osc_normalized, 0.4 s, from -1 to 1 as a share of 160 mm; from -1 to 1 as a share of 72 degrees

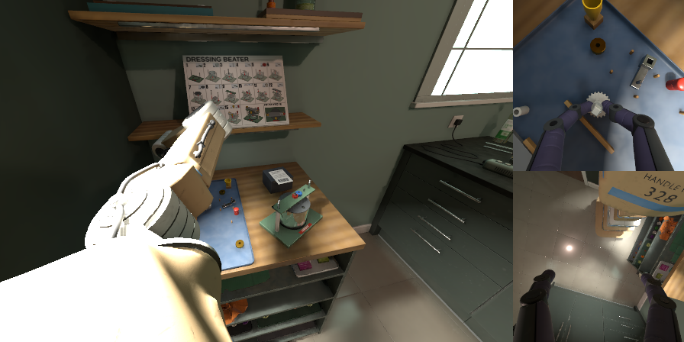R 255 -203 426, 0 0 -100, 0 100 0, 126, tips 0 -74 146, 0 74 147. L 172 732 44, 29 18 -94, 52 -85 0, 10, tips 0 12 145, 0 -15 146. Base. Head 61 31. Camera 61 81 567, 42 75 -52, 87 -49 0

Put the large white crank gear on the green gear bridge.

[-0.001, 0.003, 0.001, 0.000, 0.000, 0.000, -1.00, 0.000, 0.000, 0.000, 0.000, 0.000, 0.000, 0.162, -0.112, 0.182, 0.003, 0.007, 0.014, 1.00, 0.000, 0.000, 0.000, 0.000, 0.000, 0.000, 0.000, 0.000, 0.000, 0.000, 0.000]
